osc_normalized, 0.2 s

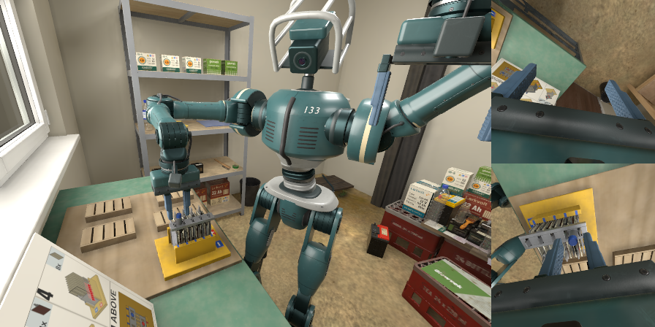R 454 -139 1012, 0 0 -100, 92 -39 0, 32. L 372 309 1306, 0 0 -100, 0 100 0, 110. Base. Camera 755 288 1350, -76 -54 -36, -59 80 5

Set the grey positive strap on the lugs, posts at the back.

[0.084, -0.047, 0.161, 0.017, -0.011, -0.056, 0.41, 0.000, 0.000, 0.000, 0.000, 0.000, 0.000, -1.00, 0.000, 0.000, 0.000]
